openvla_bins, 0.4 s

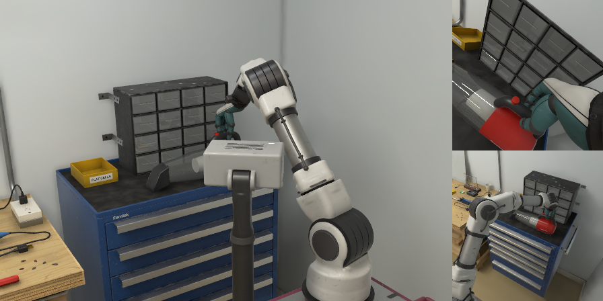R 0 -53 1859, 2 95 31, -62 -23 75, 18, tips 15 31 124, 22 64 125, 4 64 125, -12 63 122. Camera 1623, -2 -95 -31

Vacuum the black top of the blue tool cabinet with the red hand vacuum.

96 133 108 128 128 128 9 128 128 128 128 128 128 128 128 128 128 128 128
